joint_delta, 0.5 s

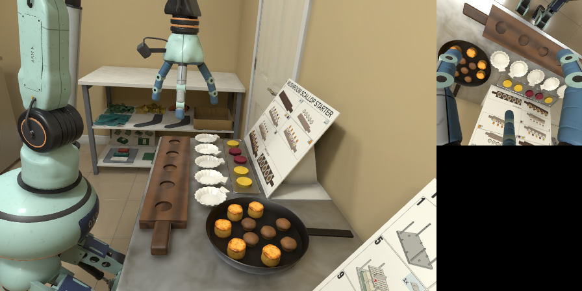R joints 19 -11 97 4 83 -109, 331 -101 279, 0 0 -100, 0 100 0, 142, tips 0 -82 147, 71 41 147, -71 41 147. Torso joints 172. Base. Camera 385 -740 466, 5 91 -42, 100 -2 7

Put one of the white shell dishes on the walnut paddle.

R489526542499431549482t500512500i490494500m510494500 B500500500
